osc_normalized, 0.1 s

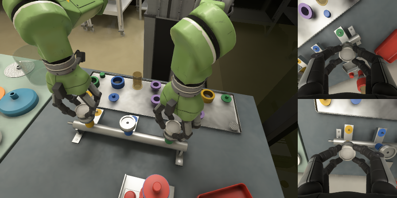R 635 -110 146, 0 0 -100, -19 98 0, 25, tips 19 -21 146, 18 21 146, -18 20 146, -18 -20 146. L 614 151 146, 0 0 -100, 48 88 0, 25, tips 19 20 146, 18 -21 146, -18 -20 146, -18 20 146. Base. Camera 852 132 518, -63 -14 -76, -27 96 4

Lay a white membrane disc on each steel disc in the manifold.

[0.001, 0.005, -0.021, 0.000, 0.000, 0.000, 0.84, 0.000, 0.000, 0.000, 0.000, 0.000, 0.000, 0.000, 0.000, 0.000, 0.000, 0.000, 0.000, 0.003, -0.001, -0.020, 0.000, 0.000, 0.000, 0.84, 0.000, 0.000, 0.000, 0.000, 0.000, 0.000, 0.000, 0.000, 0.000, 0.000, 0.000, 0.000, 0.000, 0.000, 0.000]
